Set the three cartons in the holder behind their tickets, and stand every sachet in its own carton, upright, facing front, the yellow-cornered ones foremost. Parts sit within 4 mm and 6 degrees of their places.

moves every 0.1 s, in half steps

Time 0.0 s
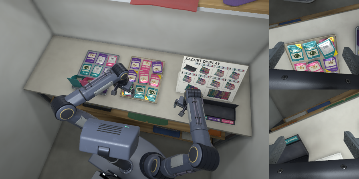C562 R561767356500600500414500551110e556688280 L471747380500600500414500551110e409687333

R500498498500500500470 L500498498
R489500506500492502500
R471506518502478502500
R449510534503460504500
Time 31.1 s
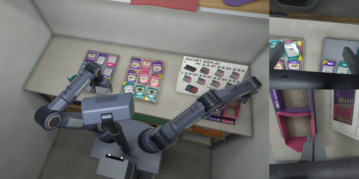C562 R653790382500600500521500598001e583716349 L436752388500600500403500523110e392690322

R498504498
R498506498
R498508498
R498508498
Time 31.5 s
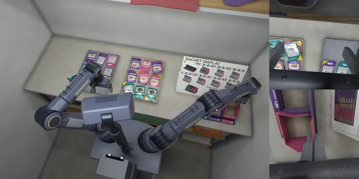C562 R653792382500600500521500598001e583716349 L436752388500600500403500523110e392690322

R498508498
R498508498
R498508498
R496508498
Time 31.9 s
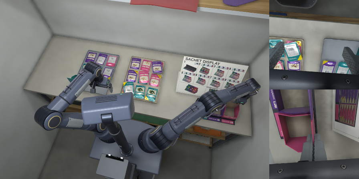C562 R653794382500600500521500598001e584717350 L436752388500600500403500523110e392690322

R496508498
R498506498
R498508498
R498506498
R498498498
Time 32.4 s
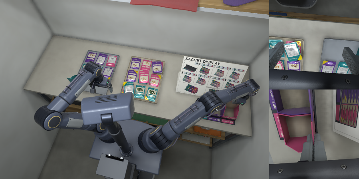C562 R653796382500600500521500598001e584717350 L435752387500600500403500523110e392690322

hold
hold
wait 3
R498498498500500500517
hold
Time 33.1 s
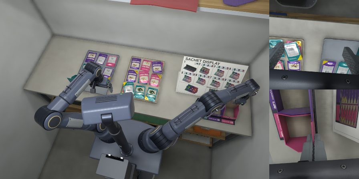C562 R653796382500600500521500598001e584717350 L436752388500600500403500523110e392690322

hold
hold
hold
hold
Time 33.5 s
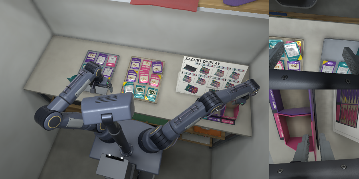C562 R653796381500600500521500598018e584717350 L436752388500600500403500523110e392690322

R498486498
R498458498
R488436501500496498500
R463436508500486500500
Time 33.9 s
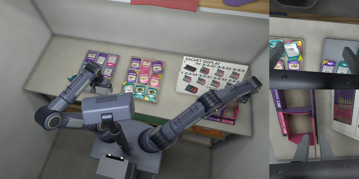C562 R651787382500600500519500598018e582715349 L436752387500600500403500523110e392690322

R431448518500472500540
R398466526500458500540
R378480530500450500540
R369486533500444500540
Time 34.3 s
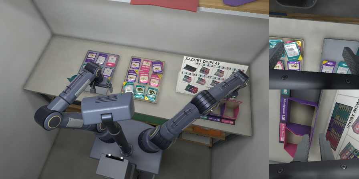C562 R629781388501600500487500599023e570701343 L435752388500600500403500523110e392690322

R373490533500446500540
R373494535500446500540
R371494535500446502535
R369494533498444502500
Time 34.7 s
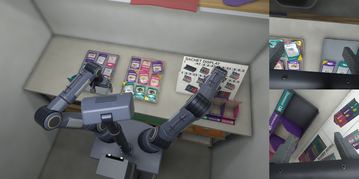C562 R602779395501600500449500586080e561693336 L435752388500600500403500523110e392690322

R371496533498446500500
R369496535500446500500
R373496533500446502500
R371496535500446502500
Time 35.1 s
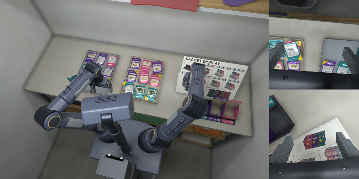C562 R574779403501600500418501558080e555690333 L435752388500600500403500523110e392690322

R375498533500448502500
R373498533500446502500
R369498533500446500500
R371496533500446500500
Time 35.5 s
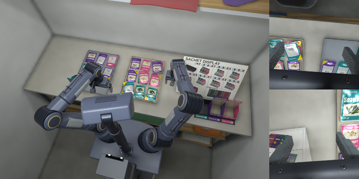C562 R547779410501600500402501521080e551689338 L435752388500600500403500523110e392690322

R373496533500446502500
R375496533500448502500
R373498533500448500500
R373498533500446500500
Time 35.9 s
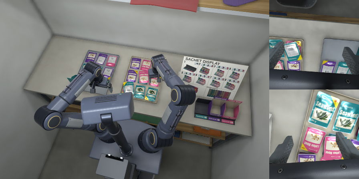C562 R519778418501600499402501481080e545691348 L435752388500600500403500523110e392690322

R373498533500446502500
R373496533500448502500
R373496533502448502500
R375496533502446502500
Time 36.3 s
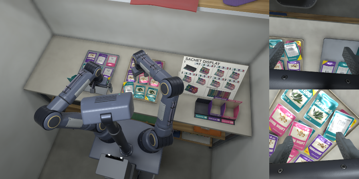C562 R492778425500600500417500445080e534695361 L435752388500600500403500523110e392690322

R373498533502446500500
R379498532500450500500
R394498528500456502500
R419498520502466502500
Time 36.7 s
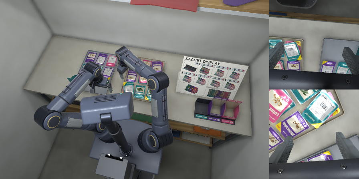C562 R467777432500600499441500419080e519704373 L435752388500600500403500523110e392690322

R446498512502476500500
R475498505
R494498501
hold
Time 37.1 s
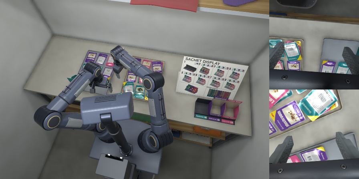C562 R462777434501600500448500415080e513708376 L435752388500600500403500523110e392690322

hold
hold
hold
R504498498
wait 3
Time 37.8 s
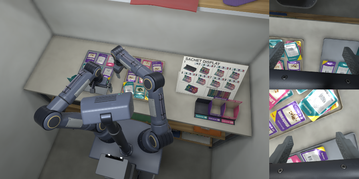C562 R462777434501600500448500415080e513708376 L435752388500600500403500523110e392690322

B500502502
B500511509
B500524519
B499538530
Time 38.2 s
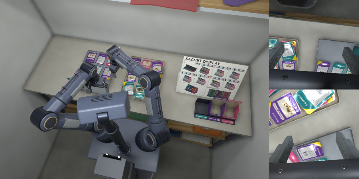C562 R452777435500600500451500413080e507708378 L426752388500600500402500519110e387690321

B499549539
B498557546
B498560549
R501498496 B498560548
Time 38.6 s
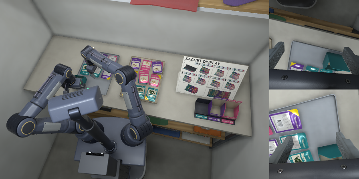C562 R411777435501600500463500407080e476708386 L392752385500600500400500505110e364690314

B498558546
B498550540
B499538531
B500525521
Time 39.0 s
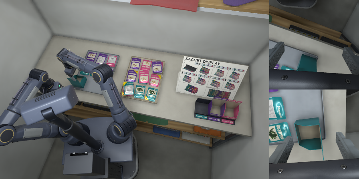C562 R378777431501600500474500404080e446707389 L364752379500600500400500495110e344690305

B500511510
hold
hold
hold
